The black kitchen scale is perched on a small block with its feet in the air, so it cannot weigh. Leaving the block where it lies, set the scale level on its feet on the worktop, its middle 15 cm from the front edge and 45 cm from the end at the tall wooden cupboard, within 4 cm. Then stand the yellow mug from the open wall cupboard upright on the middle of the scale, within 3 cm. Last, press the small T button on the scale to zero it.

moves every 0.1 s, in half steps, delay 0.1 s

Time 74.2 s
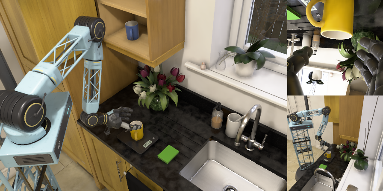C540 R459789541575554537453504588103t500436676i530562678m500562678r470562678e423643553

R532492494498522531500
R534498495497522533500
R535500495497522533500
R536500493497520533500
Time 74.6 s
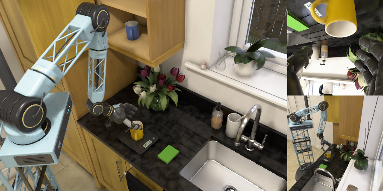C540 R465787540567570525468497595103t500436676i530562678m500562678r470562678e433625541

R535498495497520533500e535442442
R535498495497522533500e526448448
R535500495497522533500e525458451
R536502493497522533500
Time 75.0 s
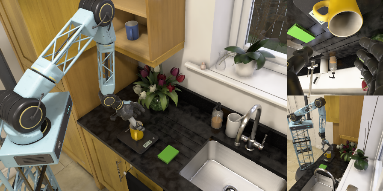C540 R471788539552584514484493599103t500436676i530562678m500562678r470562678e441613530

R536500493497522533500
R536500493498520531500
R536500493498520531500
R536502493498522531500
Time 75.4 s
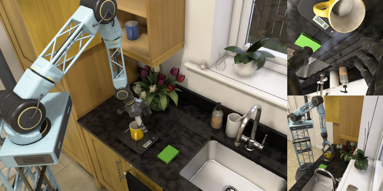C540 R478788537534594506502493600103t500436676i530562678m500562678r470562678e444608523

R534502495498522531500
R531502496499520529500
R528500497499518527500e489522526
R525502496499514523500e499524516
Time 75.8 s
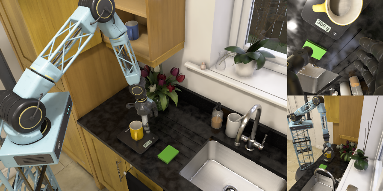C540 R484789536516599502516496599103t500436676i530562678m500562678r470562678e441609526

R519502494499510516500
R512502496499508510500
R505500498
hold
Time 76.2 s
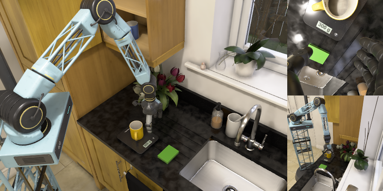C540 R489789535501600500526500597103t500436676i530562678m500562678r470562678e442613529

hold
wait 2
Rt500507503i500496502m500496502r500496502
Rt500537508i500478506m500482508r500486507
Rt500567504i500464510m500464510r500465510
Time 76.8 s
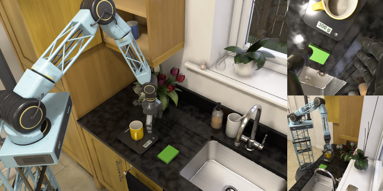C540 R489789535500600500527500596102t500437676i530561679m500562679r470561678e442614529

Rt500588489i500459508m500458508r500457509
Rt500582476i500468504m500466503r500464504
Rt500557474
Rt500532481i500493500m500484498r500492499
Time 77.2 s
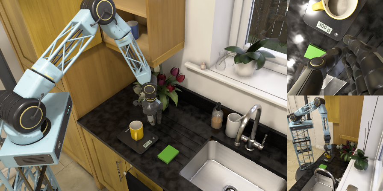C540 R489789535500600500527500596000t500513678i530523690m500528691r470523690e442614529

Rt500515490i500495498m500485498r500496498
Rt500507493i500492488m500467484r500493488
Rt500491498i500492467m500469465r500494468
Rt500483499i500503450m500481447r500503450
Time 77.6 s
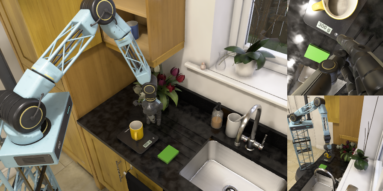C540 R489789535500600500527500596000t500521676i530512688m500536691r470513688e442613529

Rt500479500i500511457m500480451r500510457
Rt500477505i500510480m500481462r500509480
Rt500491501i500507497m500496485r500506497
Rt500496499i500503497m500502496r500502497
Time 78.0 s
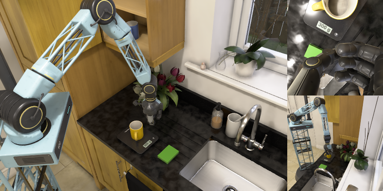C540 R489789535501600500527500596000t500503675i530512635m500515640r470512635e442613529

R500500500t500498500m500500495
R500516500t500498501
R500540500t500499502
R497566501t500500501m500499499
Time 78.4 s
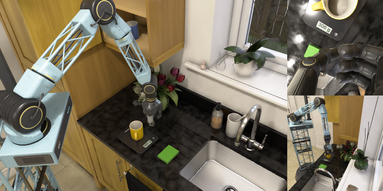C540 R489790535501600500527500596000t500499674i530514632m500516633r470514632e442614529

R499580502t500501501e539564503
R497584501m500499500e542568500
R499580502m500499500e539566498
R497568501t500501500m500499500
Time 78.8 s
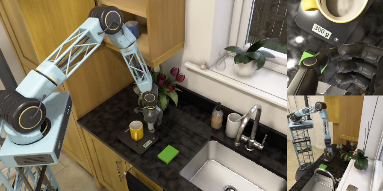C540 R489806536500600499527501596000t500499676i530514632m500516633r470514632e449627531

R500554500
R500538500
R498526499
R500518500
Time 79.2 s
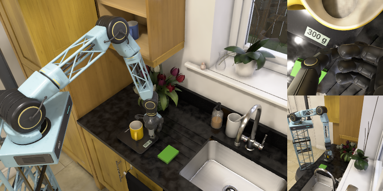C540 R488818536500600499527501596000t500500676i530514632m500515633r470514632e453638531

R501514498
R501510498
hold
R502488501t500499501
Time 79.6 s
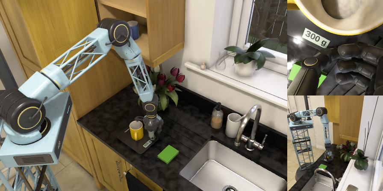C540 R488821536500600500527500596000t500501675i530514632m500515633r470514632e454640531

R502468501
R502442501e482448496
R501418498e475430494
R506402496
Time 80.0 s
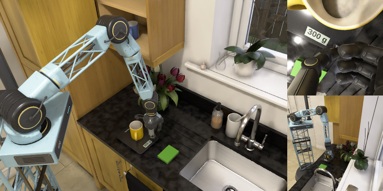C540 R489815536501600500527500596000t500500676i530514632m500515633r470514632e453635531

R510398495499500502500
R514402496
R516408497e459434497
R515420494e467444493
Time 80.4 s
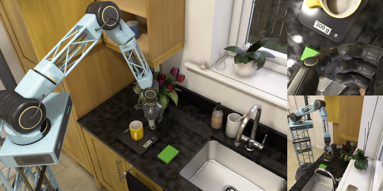C540 R491794535501600500527500596000t500500676i530514632m500515633r470514632e445618529

R513434494e470456494
R507460498e479476499
R502484501
hold
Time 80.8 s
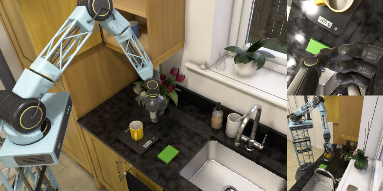C540 R493780534500600500527500596000t500500676i530514632m500515633r470514632e439608527

hold
R501500498
Rt500493503i500501506m500501506r500502506
Rt500467509i500516530m500516530r500517530
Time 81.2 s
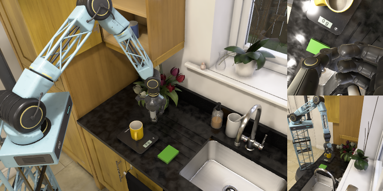C540 R493780534500600500527500596000t500500676i530514632m500515633r470514632e439608527

Rt500438508i500547546m500547545r500548546
Rt500425500i500568536m500567536r500568536
Rt500441495i500558515m500558515r500558515
Rt500458490
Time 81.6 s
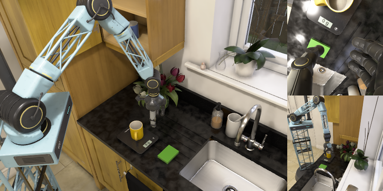C540 R493780534500600500527500596086t500449686i530558678m500558678r470558678e439608527

Ri500512498m500511498r500511498
Rr500503499
hold
hold
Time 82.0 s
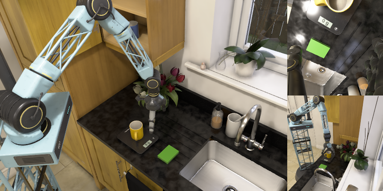C540 R493780534500600500527500596152t500410677i530590678m500590679r470589678e439608527

hold
hold
hold
hold
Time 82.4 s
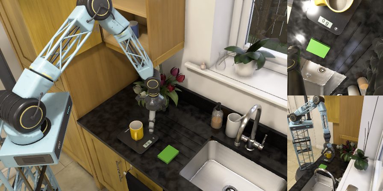C540 R493780534500600500527500596152t500407676i530591678m500590678r470590678e439608527

hold
hold
hold
hold
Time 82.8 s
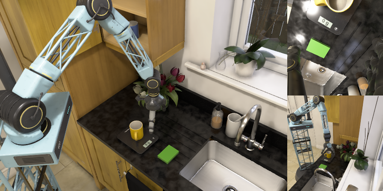C540 R493780534500600500527500596152t500407676i530591678m500590678r470590678e439608527

done
